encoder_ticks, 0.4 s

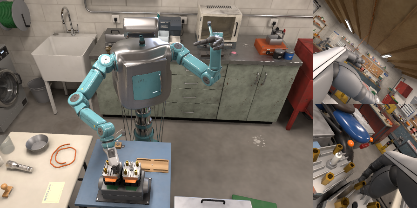R joints 62 48 -61 79 48 -59 36, 608 -340 983, 0 0 -100, 100 -7 0, 0, tips 4 37 123, 19 55 124, 7 45 69. L joints 75 22 -5 107 56 -69 85, 512 152 1552, 27 -96 5, -92 -28 -27, 96, tips 15 12 123, 21 -106 124, 4 -106 125. Torso joints 391. Base. Camera 1383 -419 2015, -73 28 -62, 36 93 0
2756,2591,1355,2949,2599,1376,2454,0,4,37,123,19,55,124,7,45,69,2901,2298,1997,3271,2681,1267,3021,96,15,12,123,21,-106,124,4,-106,125,391,0,0,2048

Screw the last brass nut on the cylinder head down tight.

2756,2593,1355,2951,2597,1372,2459,1,16,33,123,16,61,125,7,44,68,2901,2298,1997,3272,2681,1266,3022,96,15,12,123,21,-106,124,4,-106,125,392,0,0,2048
